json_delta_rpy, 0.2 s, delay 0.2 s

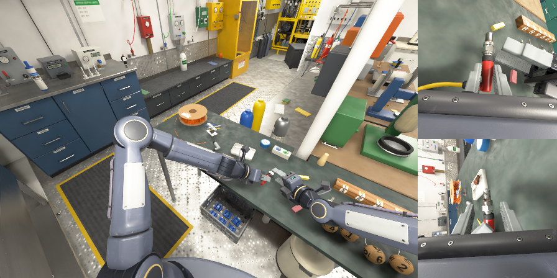R 513 -155 88, 78 47 -42, -20 -45 -87, 44. L 499 -108 75, 35 -75 -56, -53 -65 54, 20. Base. Camera 55 20 652, 72 19 -67, 25 -97 0

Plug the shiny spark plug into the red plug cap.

{"right": {"position": {"x": -5.6, "y": -10.2, "z": 18.1}, "rotation": {"roll": -1.5, "pitch": 0.9, "yaw": -0.5}}, "left": {"position": {"x": 0.1, "y": -1.5, "z": -7.1}, "rotation": {"roll": 5.5, "pitch": -2.5, "yaw": 0.5}, "grip": 0.00}}
